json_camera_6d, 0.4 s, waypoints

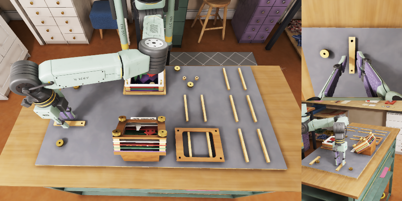R -315 73 668, 1 53 85, 2 -85 53, 28. Base. Camera 1508, -2 -53 -85
{"arm": {"position": [-0.315, 0.073, 0.668], "rotation": [-1.000, -0.009, 0.021, 0.019, -0.850, 0.527], "gripper": 0.028}, "base": [0.000, 0.000, 0.000]}

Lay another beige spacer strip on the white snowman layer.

{"arm": {"position": [-0.314, 0.081, 0.682], "rotation": [-1.000, -0.009, 0.021, 0.019, -0.850, 0.527], "gripper": 0.027}, "base": [0.000, 0.000, 0.000]}
